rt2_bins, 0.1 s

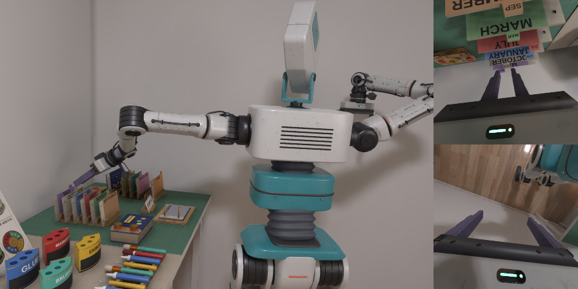R 286 -335 375, 0 0 -100, 0 100 0, 128. L 275 810 145, 18 77 -61, -97 22 0, 31. Base. Camera -1027 360 561, 98 -8 -17, -7 -100 6

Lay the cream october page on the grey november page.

0 128 128 128 128 128 128 0 127 129 125 128 128 128 193 128 128 128
